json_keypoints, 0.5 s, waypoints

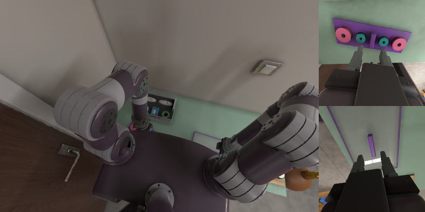R 208 -276 884, 1 0 -100, 100 -7 1, 45. L 215 159 881, 0 0 -100, -22 -97 0, 45. Base. Camera 1 13 1719, 42 11 -90, 25 -97 0
{"right": {"points": [206.9, -276.5, 1003.9, 175.7, -273.7, 883.6, 240.3, -278.5, 884.2]}, "left": {"points": [215.7, 159.7, 1000.8, 208.2, 127.7, 881.0, 222.7, 190.7, 880.7]}, "base": [0.0, 0.0, 0.000]}

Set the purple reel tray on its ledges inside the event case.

{"right": {"points": [205.3, -278.6, 996.5, 173.8, -277.2, 876.3, 238.3, -282.1, 876.7]}, "left": {"points": [216.0, 160.3, 1000.6, 208.5, 128.2, 880.8, 223.0, 191.3, 880.5]}, "base": [-0.1, 0.0, -0.001]}
